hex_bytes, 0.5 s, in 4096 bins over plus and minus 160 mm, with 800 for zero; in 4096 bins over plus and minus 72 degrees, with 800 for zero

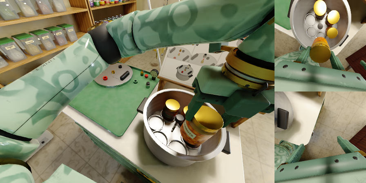R 435 274 30, -1 100 1, 100 1 8, 110. L 160 215 122, -1 100 -1, 97 1 -23, 62. Base. Head 21 46. Camera 474, 0 72 70, 100 0 0

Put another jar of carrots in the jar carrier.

8008008008008008000007DF8109807F7810800855800800800800800
